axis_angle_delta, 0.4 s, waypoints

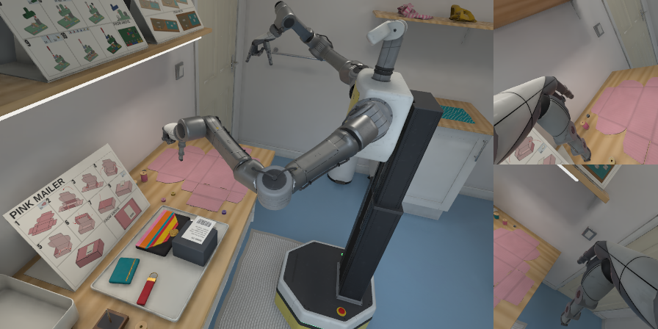R 591 -294 470, 0 0 -100, 100 0 0, 73, tips 9 -10 133, 17 111 135, 7 47 81, -11 44 72. L 767 278 244, 25 -22 -94, -79 52 -33, 74, tips 9 10 133, 16 -112 134, 7 -47 81, -11 -44 71. Base. Camera 248 1191 851, 20 -81 -55, -96 -28 7

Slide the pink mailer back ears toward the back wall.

right position: 0.0 0.6 -0.2; rotation: 0.98 0.19 0.00 1.9; gripper: 7.3; thumb: 0.0 0.0 0.0; index: 0.0 0.2 0.0; middle: 0.0 0.0 0.0; ring: 0.0 0.0 0.0
left position: -2.2 -3.8 -9.0; rotation: 0.41 0.29 -0.87 24.4; gripper: 7.4; thumb: 0.0 0.0 0.0; index: 0.0 0.0 0.1; middle: 0.0 0.1 0.0
